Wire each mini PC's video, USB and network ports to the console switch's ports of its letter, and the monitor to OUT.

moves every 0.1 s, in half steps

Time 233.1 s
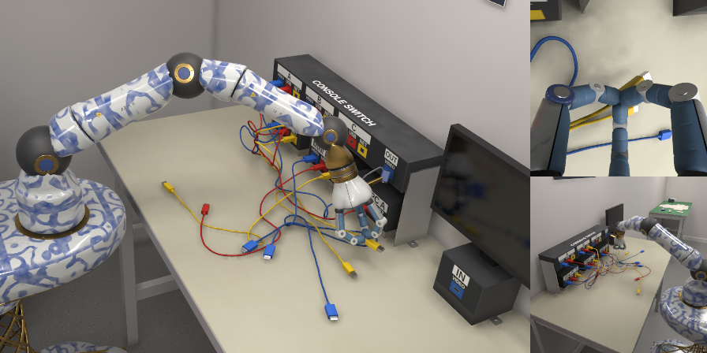C532 R570717524539587469481475405002t500494632i508505629m491507633e468641558

R491488495
R483476491500498500500
R468466489498488501500
R460464491497472500500
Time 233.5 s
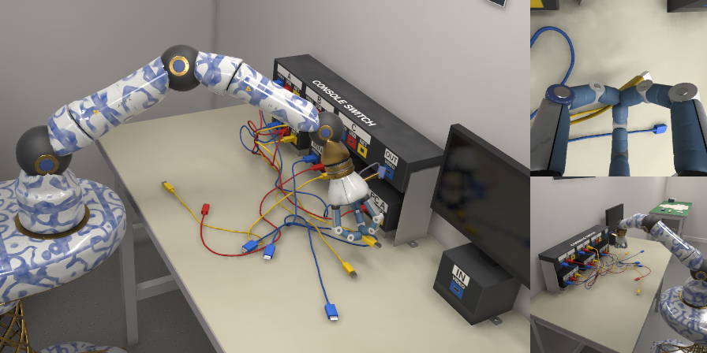C532 R566713522540587470484475405002t500494632i508505629m491507633e465635557

R461474503499452498500t500508495i496497498m511492492
R467490513499438496500t500509494i495496497m512491491
R473498521499430496500t500510492i493496495m513490489
R477500523499428496500t500511492i492495494m514490488
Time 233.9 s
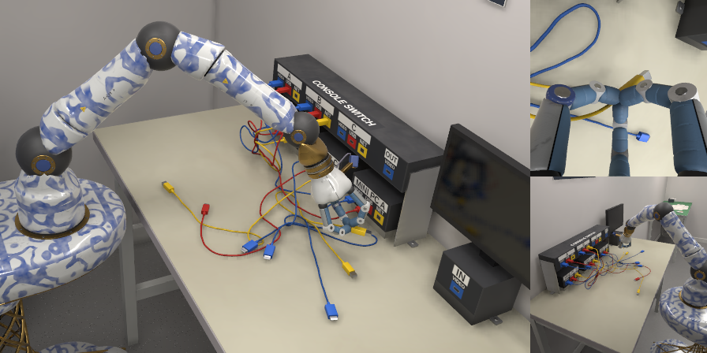C532 R560710525551585489523473407001t500494633i508505629m491507633e456621546

R479500522500428497500
R480498523502428496500
R484500525505428496500
R490504526505430496500
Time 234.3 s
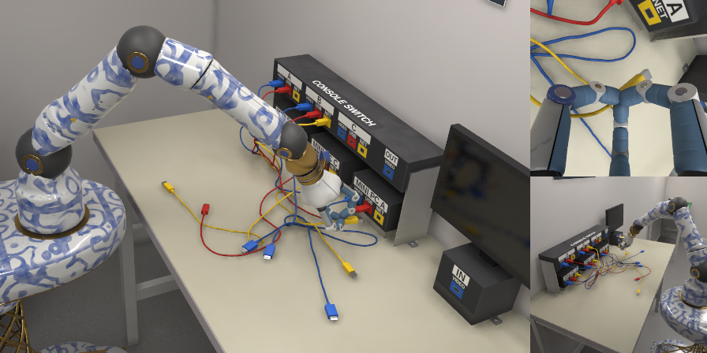C532 R555710532553583516567472431001t500495633i507505629m492508633e452618525

R507510528505442496500
R524518530504456499500
R536526530503476500500t500509493i494496496m512490490
R541526526502490499500t500508494i495497497m511491491
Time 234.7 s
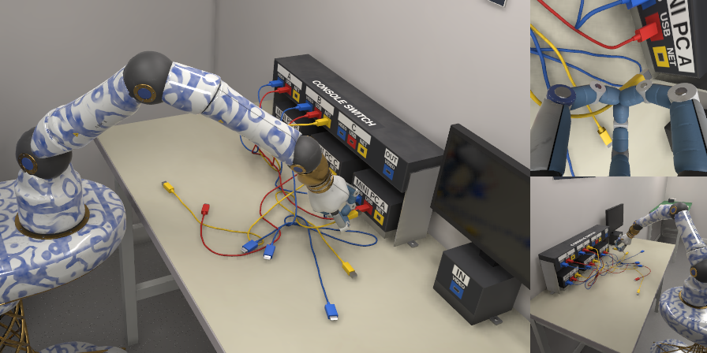C532 R559713538546582534585472455001t500495633i507505629m492508633e457626516

R539522523
R531518516m510491491
R517510509
hold
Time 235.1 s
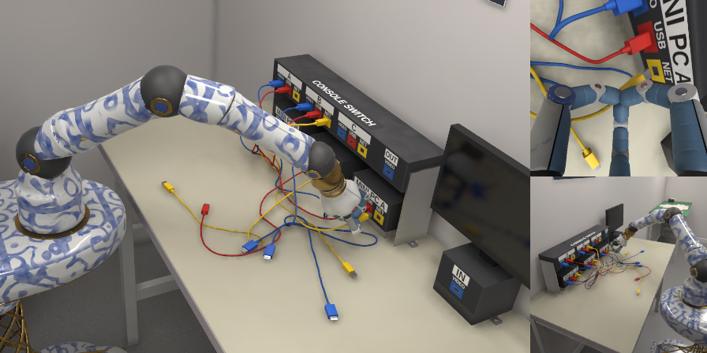C532 R566717542546582535585471456001t500495633i507505629m492508633e463632518

R500500500
hold
hold
R502500499
R506502498
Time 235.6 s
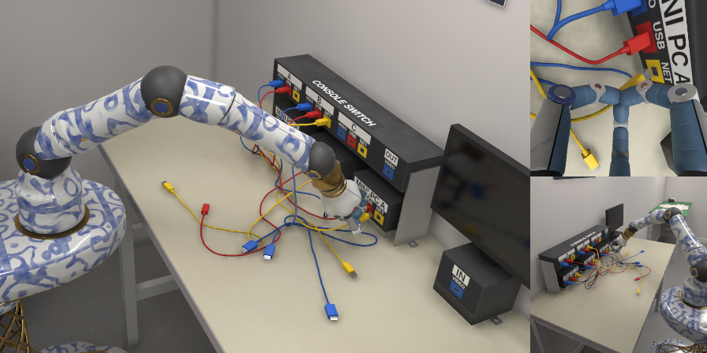C532 R566717542546582535585471456001t500495633i507505629m492508633e463632518

R509504498
R509506498
R509504498
R510504500
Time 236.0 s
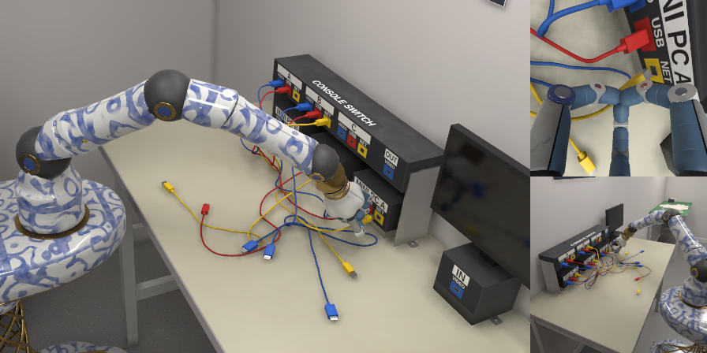C532 R568718541546582535585471456001t500495633i507505629m492508633e465634518

R510504500
R510504500
R510502503
R510502503
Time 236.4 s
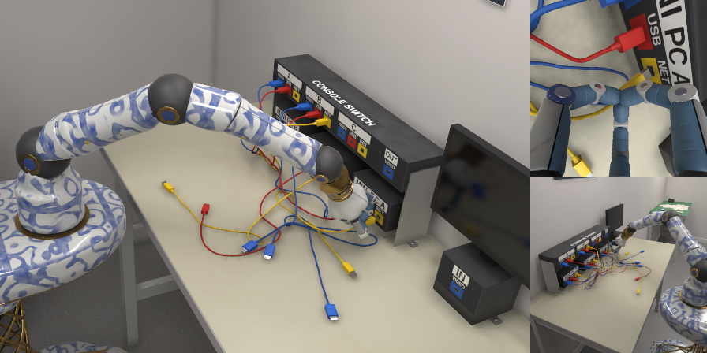C532 R570719542546582535585471456001t500495633i507505629m492508633e466636519

R508502504501504502500
R508500507504508505500
R507496509505512506500
R509496511505512506500t500509494
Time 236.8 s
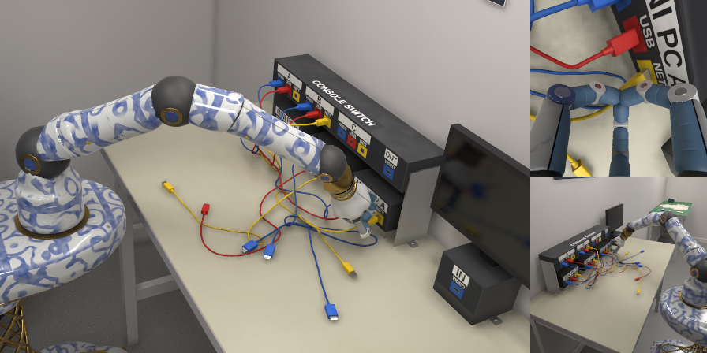C532 R571719542545582534583475451001t500495633i507505629m492508633e468638521

R509498511505512506500t500510493i494496496m512490490
R509498511505512506500t500511492i493495494m513489488
R510498510504510505500i492495494m514489488
R512498511502506503500
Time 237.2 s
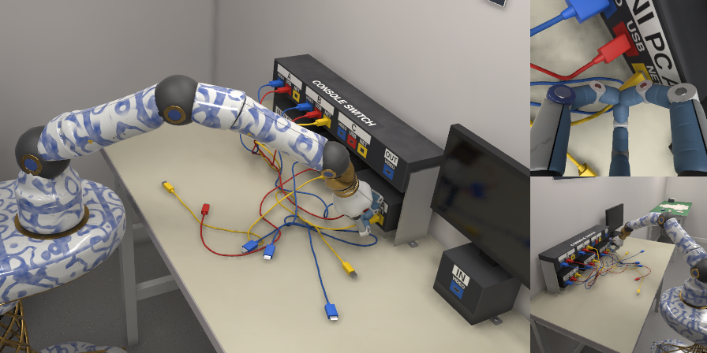C532 R572719544544583533580480444001t500495633i507505629m492508633e469639523

R513500510
R513500507
R516500508
R520500509
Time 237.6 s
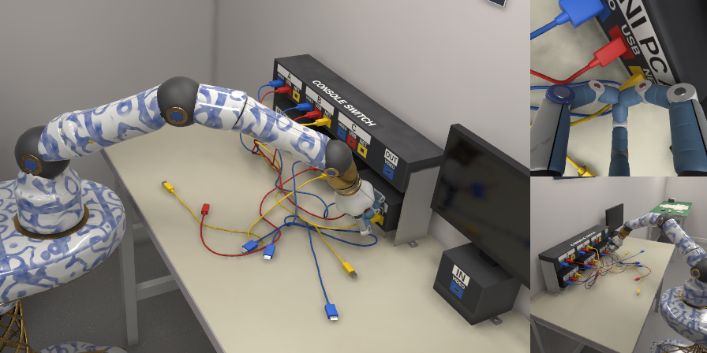C532 R573719544543584533580481443001t500493633i507504629m492507633e470640524

R524502511
R501502502500500500500
hold
R502502503
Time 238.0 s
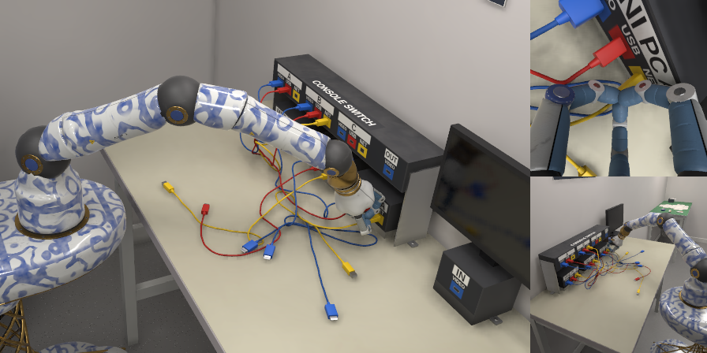C532 R573719544543584533580481443001t500493633i507504629m492507634e469639524

hold
hold
hold
R504500505502500499500
R502500503t500506494i497498498m508493492
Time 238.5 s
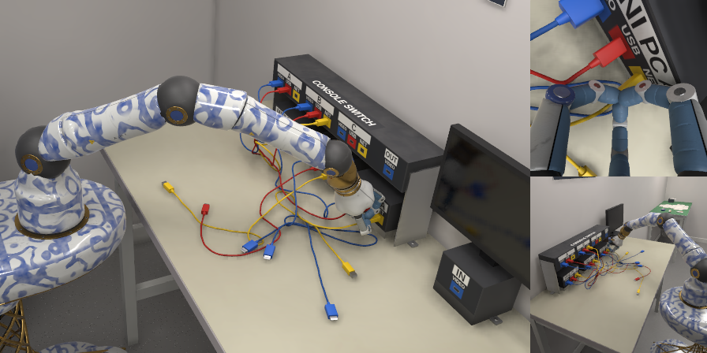C532 R573719544544583534580481443001t500494634i507504629m492507634e469640524

R497500500t500496497i504502501m499498496
R492498496t500490499i508504503m494502499
R480490491t500489500i508504504m493502500
R469478481m492502501
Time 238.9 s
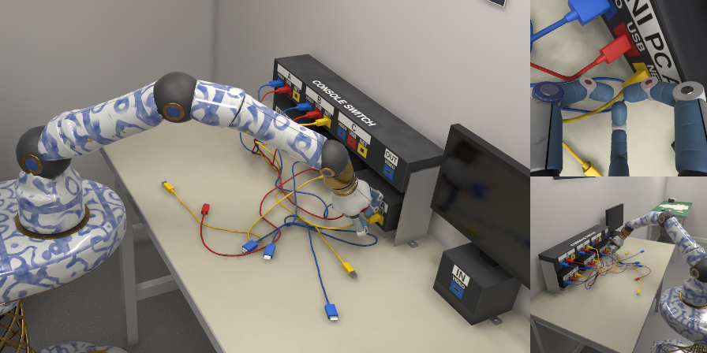C532 R570717543544583534580481443015t500484632i513508632m487508632e468637523

R458462472t500497500m497501500
R450452469500506500500
R448450470497528502500t500501500m501500500
R453454473495554504500
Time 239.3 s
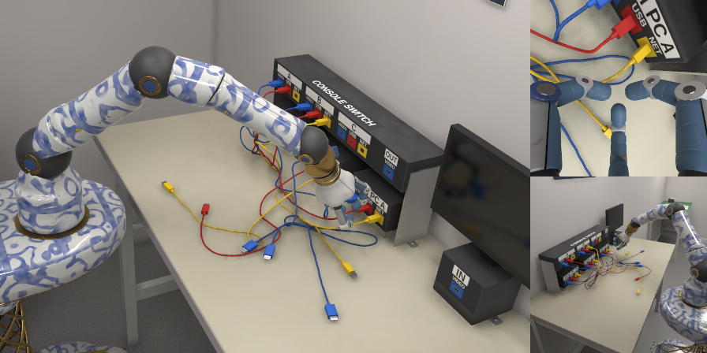C532 R560708537548584526571481432018t500483632i515508633m485509632e458624522

R467464480495574507500
R478472485495586507500
R483474488495590507500
R484472490495590507500
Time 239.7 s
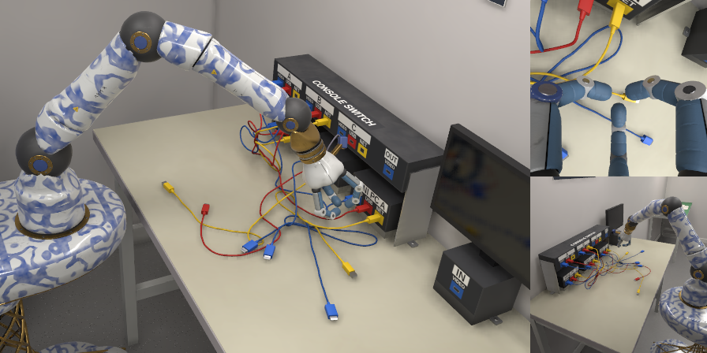C532 R555703532550587494521481404018t500483632i515508633m485509632e450616542

R486472488495592507500
R488474489495592507500
R490478487498588507500
R492490486498582507500
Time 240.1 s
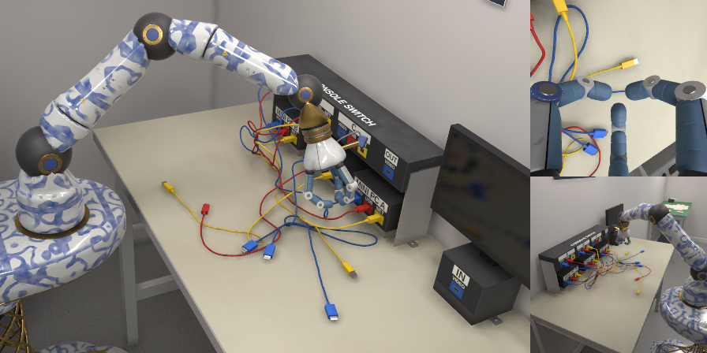C532 R552698528531589466460480410018t500483632i515508633m485509632e453622561

R498520488498564507500
R507548489498540504500
R511556491498520501500
R508546494
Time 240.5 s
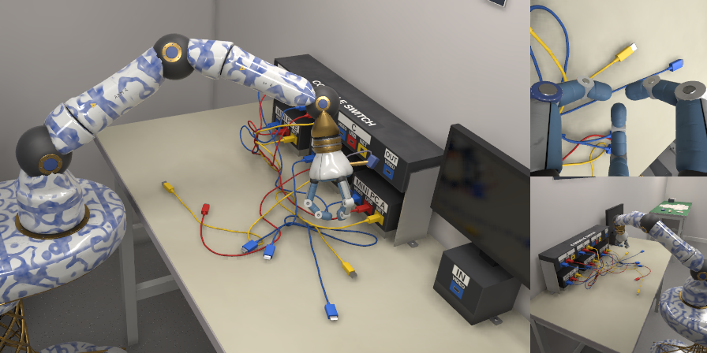C532 R552707526519589459439478424018t500483632i515508633m485509632e461634565

R503526498
hold
R500500500
hold
R502502499
R507516492
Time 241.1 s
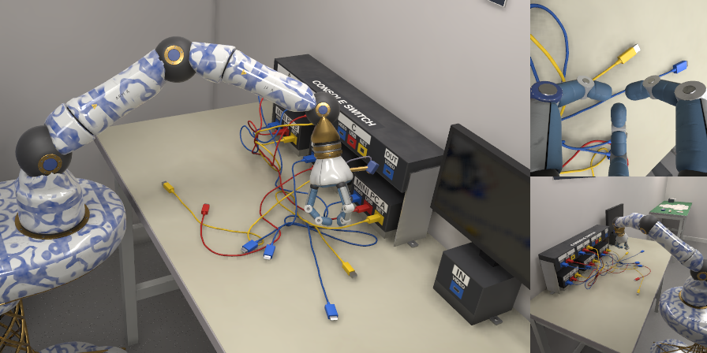C532 R553709525519589459439478424018t500483632i515508633m485509632e463636565

R510532484497500500500
R517552474496500498500
R521564468493500498500
R519556472
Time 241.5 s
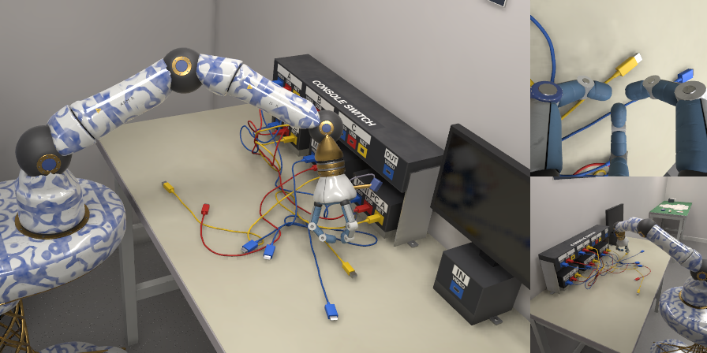C532 R556719520519588456439476425018t500483632i515508633m485509632e467643564

R511542481496500498500
R507528487
R505522491
R504518492
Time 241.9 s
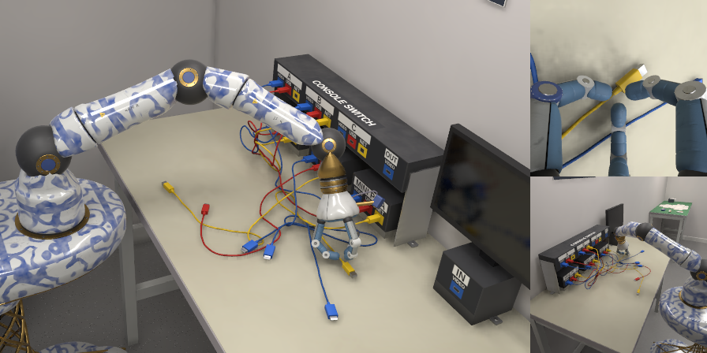C532 R558726517520587454438475425018t500483632i515508633m485509632e470648563

R501516494
R500510497
hold
hold
R502506499
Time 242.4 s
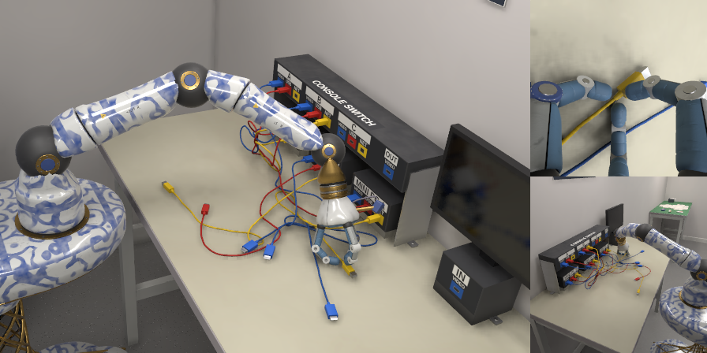C532 R558729516520587454438475425018t500483632i515508633m485509632e471649563

R502510499t500502500m502499500
Rt500505500m504498500
hold
Rt500504500m504497500
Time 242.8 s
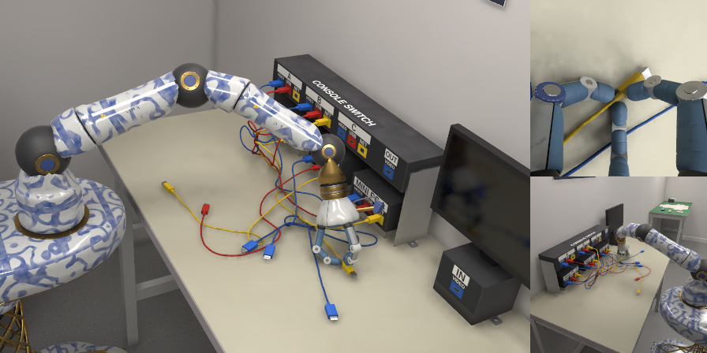C532 R558729516520587454438475425014t500487632i515509632m488508632e471649563

Rt500504500i501500501m504497500
Rt500504500m504497500
Rt500504500m502498500
Rt500502500i501501501m499500500
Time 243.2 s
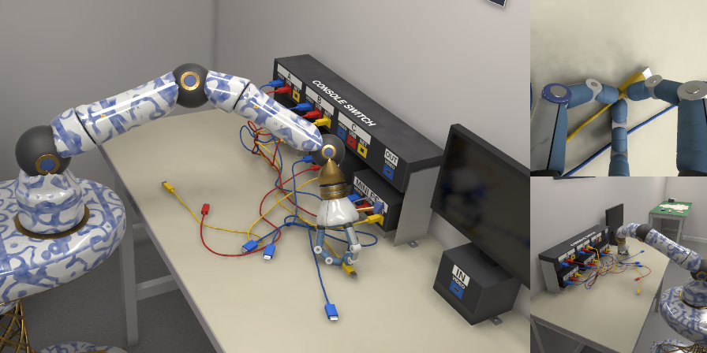C532 R558729516520587454439475425009t500491633i516509631m491507633e471649563

Rt500503497i496498498m505496496
Ri495497498
R500506497
R500502497
R502496499
R500486500
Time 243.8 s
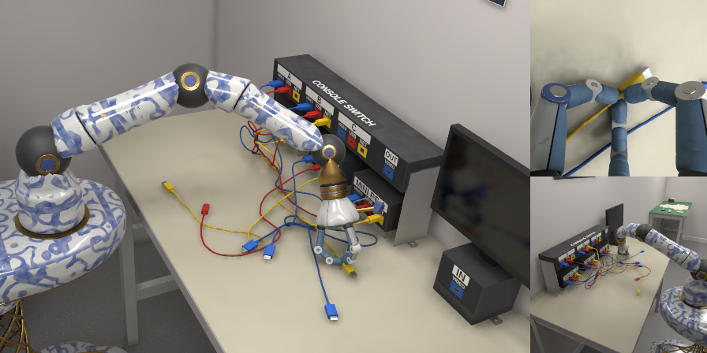C532 R559729516520587454439475425006t500491632i513507629m492506632e471649563

R498474504
R495462509
R494456512t500504498i499499500m505496496
R496458511i498499500m506495496
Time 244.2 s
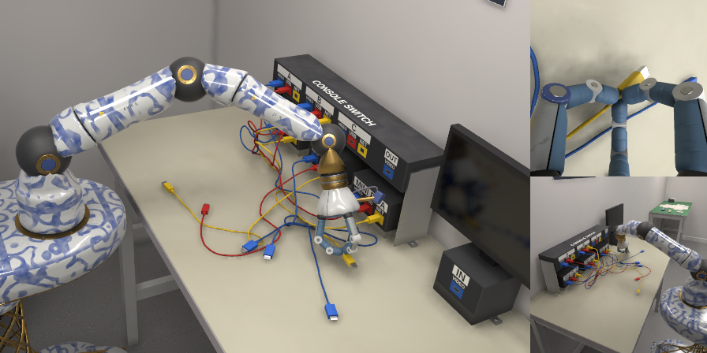C532 R558722518520587454439475425004t500491632i511506629m492506632e469645563

R498466507t500505497i498499499m507495495
R498482504t500506497i497498499m508494495
R498494501i498499499
Rt500504497i500500501m507495495
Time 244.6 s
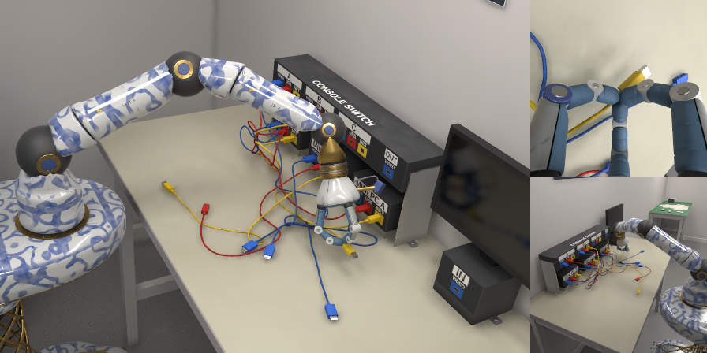C532 R557717519520587454439475425002t500492632i508505628m492506633e467643564

Rt500505497i500500501m507494495
R500496500
R500480500
R499460498
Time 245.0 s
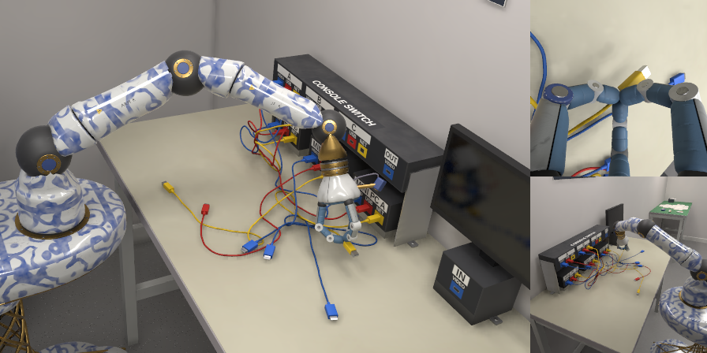C532 R557715519520587454439475425002t500492633i509505629m492506633e467642564

R499432498
R496406498500498500500
R489390496500488500500
R478388492500480500500
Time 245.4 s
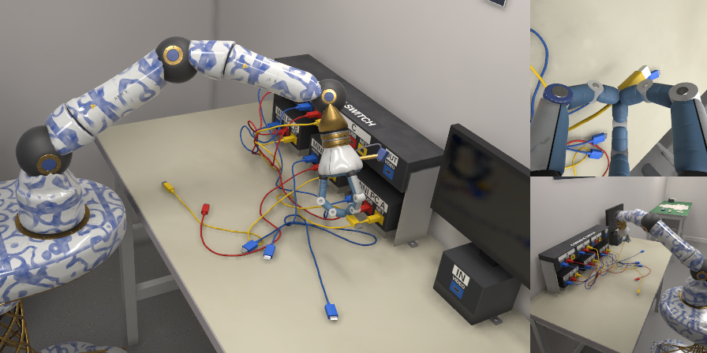C532 R556695518523587456443475422002t500493633i509505629m492506633e463634562

R468388489500472500500
R463390489500466500500
R457390494500460500500t500506496i499499499m508493494
R450398501498456501500t500507496i497498498m510493493
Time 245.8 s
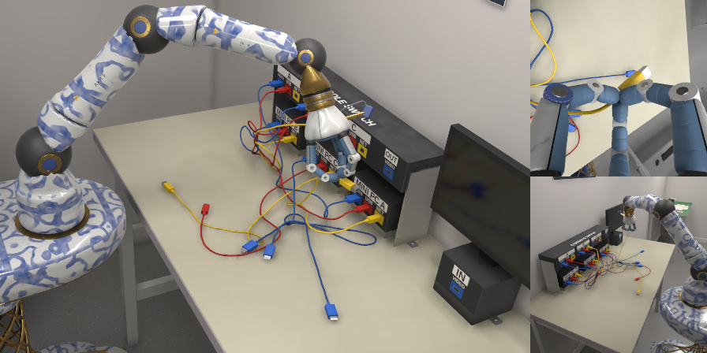C532 R548672517534586464465476409002t500493633i508505629m492506633e449617557

R441408522498450501500t500508495i496498497m511492492
R431424542500446503500t500509494i495497497m512491490
R431452565501448502500t500510493i494496496m514490489
R431478580501450502500t500511492i493496495m515489487
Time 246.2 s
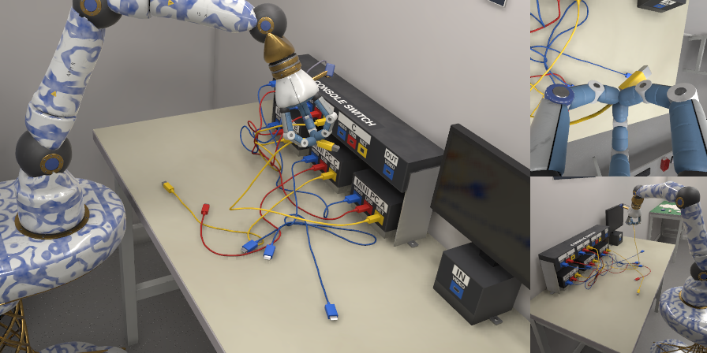C532 R534658528546586479502475403001t500493633i507504629m493507633e427603550

R431494590501450502500
R432502592501452502500
R435506595501454502500
R436508597500454503500
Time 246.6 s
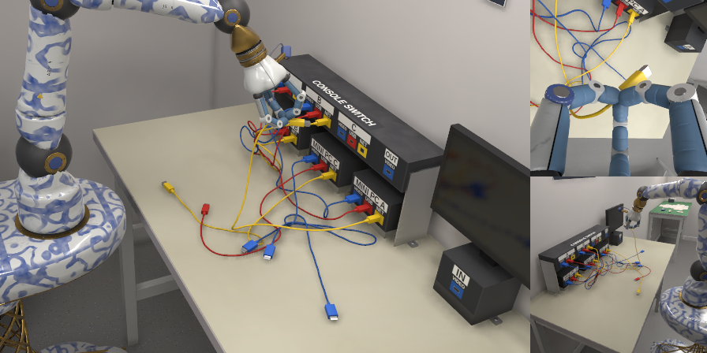C532 R520659548551586496536475410000t500493633i507504629m493507633e410597542

R440510598501456502500
R450514601501460502500
R458520605503468500500
R468526607503474500500
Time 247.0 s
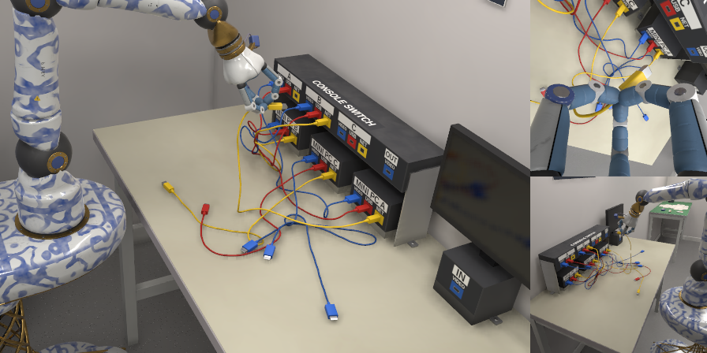C532 R510662570550586510558475423000t500493633i507504629m493507633e403596537

R476530608502478499500
R483534608502482499500
R490536610503486498500t500510493i495497496m514490489
R493538610505490496500t500511492i494496495m515489488
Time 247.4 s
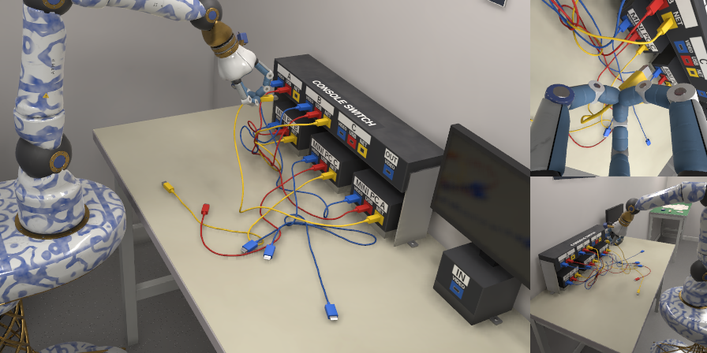C532 R507669593550585516567474430000t500494633i507505629m493507634e406597543

R496540608505492496500i493495494m516489487
R498540607503492498500m516488487
R502538606503492498500
R507536596503492498500
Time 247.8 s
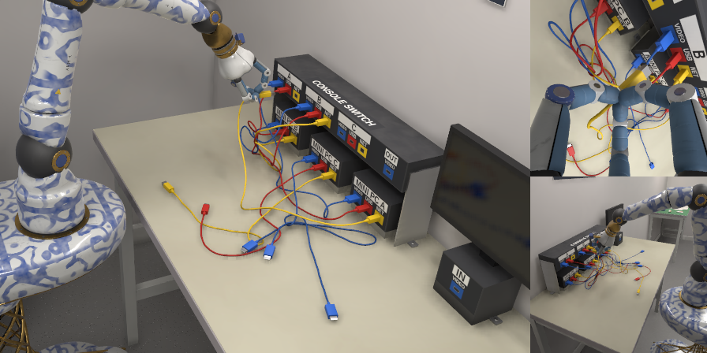C532 R507678615550584520570474434000t500493633i507504629m493507634e412599555

R515532580503494498500
R523528561503496498500
R534522547
R544520536502498499500
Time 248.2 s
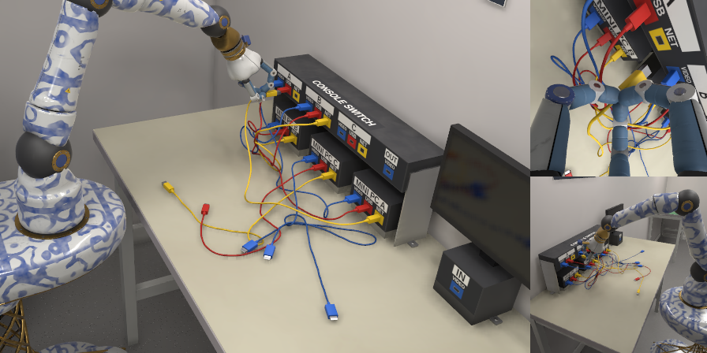C532 R513683628551583523572474435000t500493633i507504629m493507634e419604566

R547518527
R538514519
R520508509t500510492i494496495m514490488
Rt500507495i498499498m510492492
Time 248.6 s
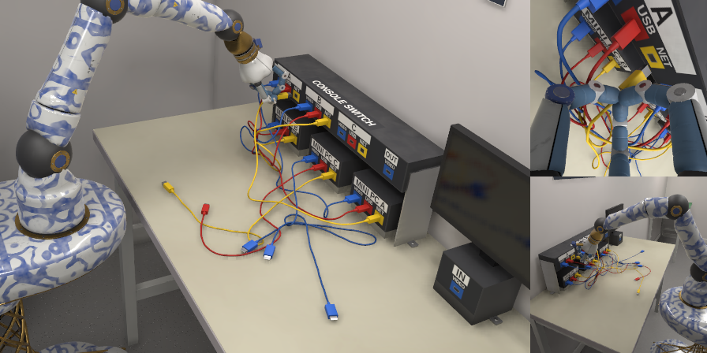C532 R519686632550583523572474435000t500493633i507504629m493507634e425609571

Rt500506496i499499500m509492494
R500498500i499499499
hold
R502502503t500506496i500500499m508493494
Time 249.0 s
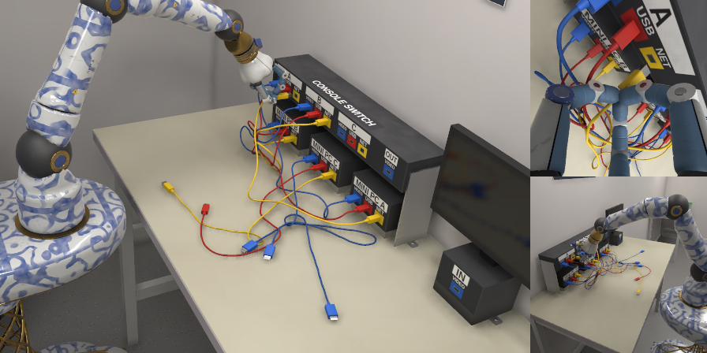C532 R519686632551583523572474435001t500493634i507505630m493506635e425609571

R505504506
R508504507
R507504505
R508504504
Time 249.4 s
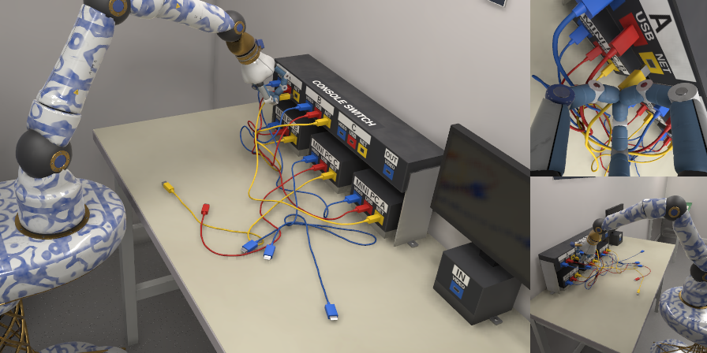C532 R521687633551583523572474435001t500493634i508505630m493506635e427610572

R508504504
R510504503
R510502503
R510502503
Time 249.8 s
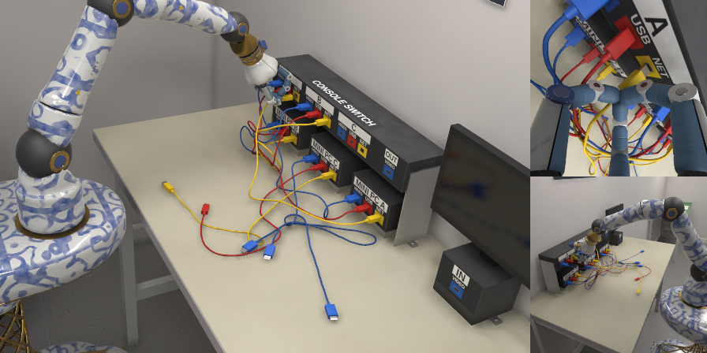C532 R523688634551583523572474435001t500493634i508505630m493506635e428611573

R510500503500498500500
R511498501
R512498503501498502500
R514500504501496502500i499499499
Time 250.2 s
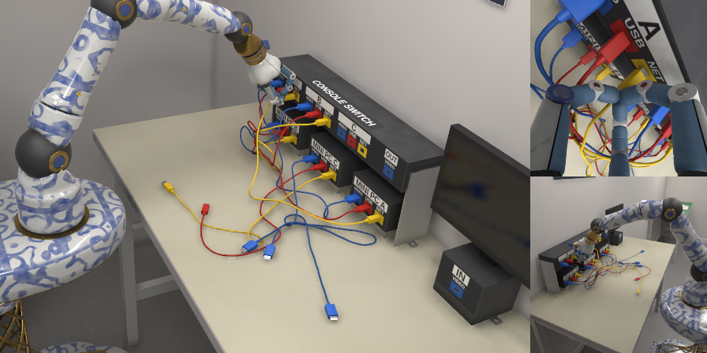C532 R525687634550583524573475436001t500493634i508505630m493506635e430612574

R514500504501496502500t500507495i498498499m509493493
R515498503m510492492
R517500505t500508494i497498498m511492491
R519500508500500500500t500509494i496498498m512492491
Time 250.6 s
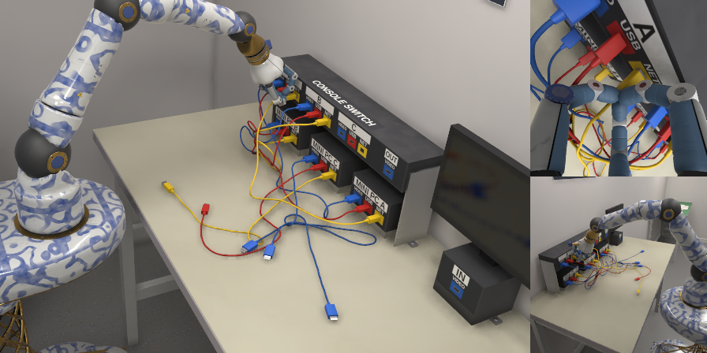C532 R526687634549584525574476437001t500492634i507504630m492506634e432613573

R522500508t500510493i496498497
R521502507i496497497m513491490
R521500507t500511492i495497496m514491489
R525500509
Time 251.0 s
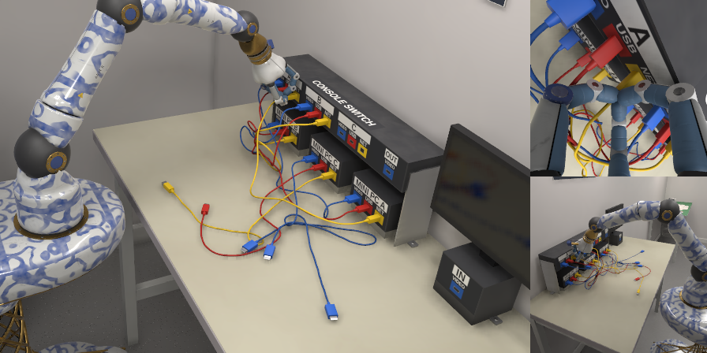C532 R527687635548584525574476438001t500492634i507503629m492505634e433614574

R504502502t500513492i494497495m515491488
R503502500502500499500m516491487
Rt500514491i493496494
Rm517489486
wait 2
R506500501t500512492i494496495m515490488
R504500499t500504495i499499499m507495493
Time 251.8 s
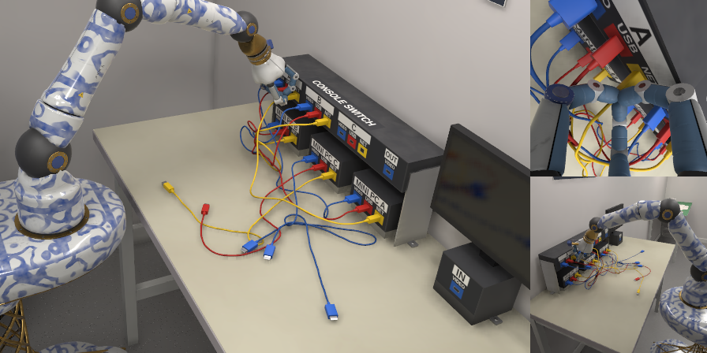C532 R526687635548584525574476438000t500492634i506504629m492506634e433613574

R500500497t500494498i506503502m497500497
R495498494t500490499i508505503m493503498
R484490490t500490499i508505503m492504499
R472480484t500494500m494503501
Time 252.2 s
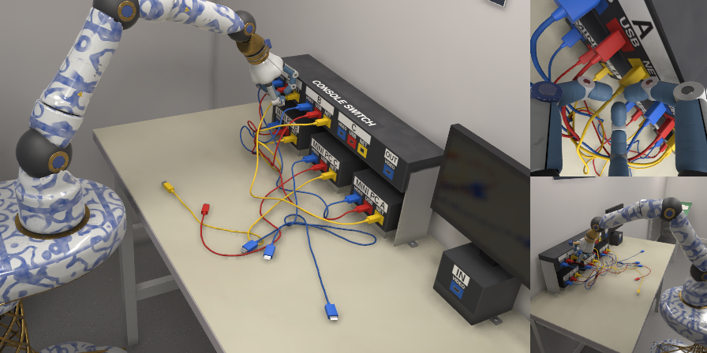C532 R524686633548584525574476437017t500483632i514508632m486508632e431612572

R457470478t500499500
R447464468500502500500
R451472442498516501500
R464484416498532501500
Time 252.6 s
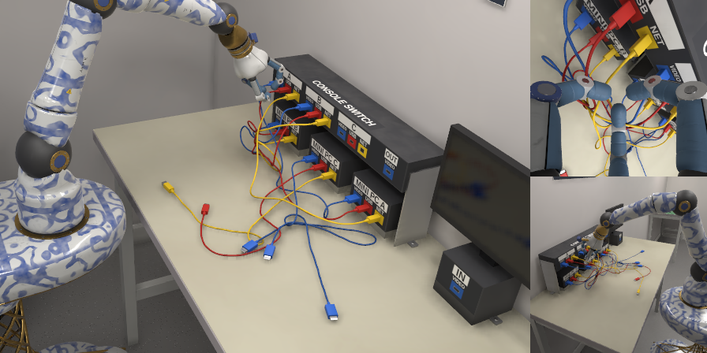C532 R514680623550584522569476432019t500483632i515509632m485509632e421605565

R480498401497544502500
R494506393497552502500
R503510391497556502500
R503512391498556504500
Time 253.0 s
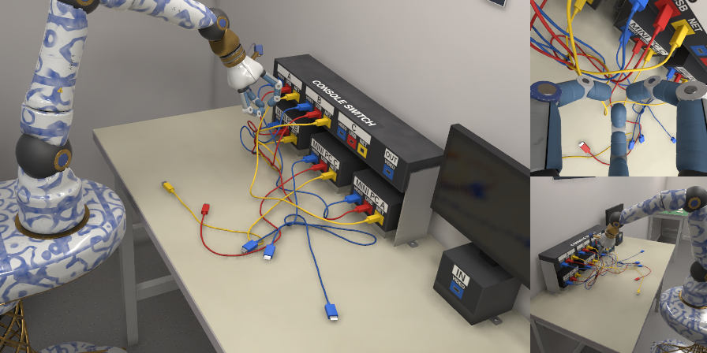C532 R513681601553585502541476412019t500483632i515509632m485509632e414601560

R503510391498556504500
R504510389497554502500
R503512391497554502500
R503512391497556502500
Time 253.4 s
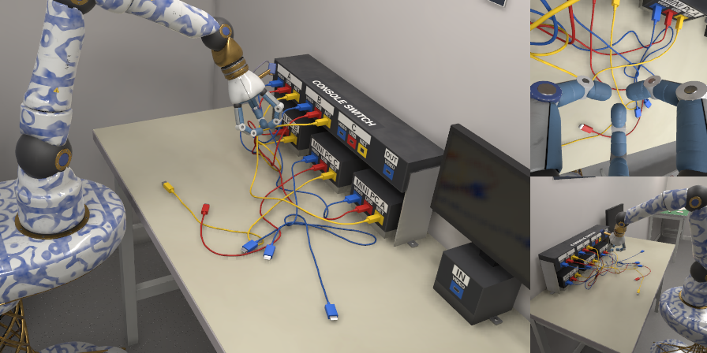C532 R513684577548586481505476403019t500483632i515509632m485509632e413600559

R503512388498556504500
R504512392500554503500
R504520405498546501500
R503530426498536501500
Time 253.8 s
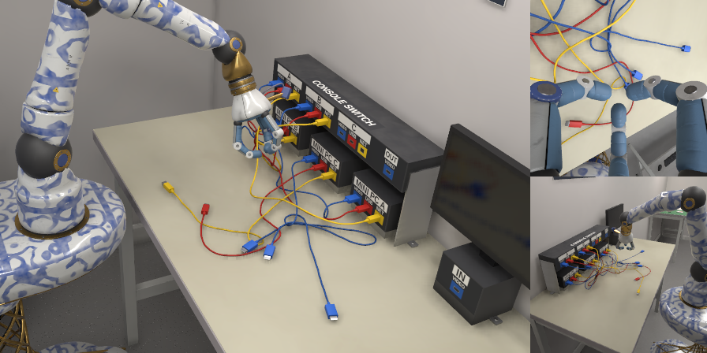C532 R513688556537586466471476407019t500483632i515509632m485509632e417601560

R503536459498520501500
R500536484
R499524498
R500508500500500500500
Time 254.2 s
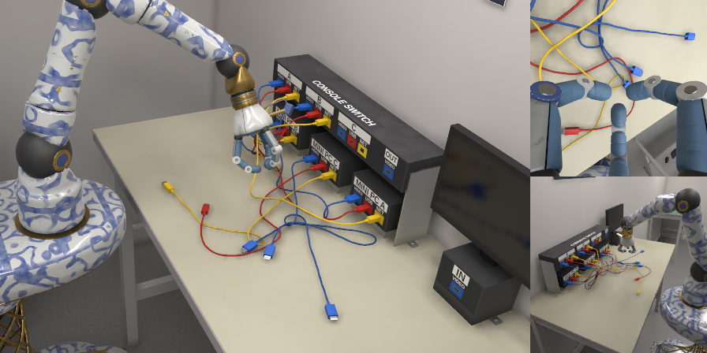C532 R513694552534586463466475409019t500483632i515509632m485509632e420603563

R500500500
R500500500
hold
hold
R508500484500504500500
